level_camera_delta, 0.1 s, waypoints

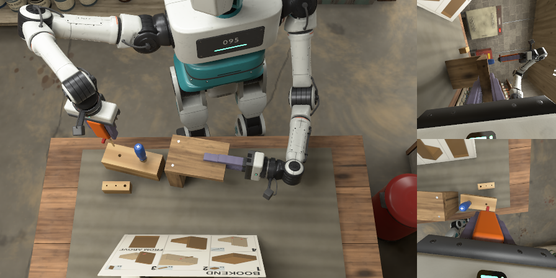R -335 1135 514, -1 100 0, -96 -1 27, 42. L -43 1239 467, -98 0 18, 0 -100 0, 20. Base. Camera 1401, -3 92 40, 100 3 0

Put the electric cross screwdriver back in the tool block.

R500550500500500500490 L500499501499501500480 B500500500
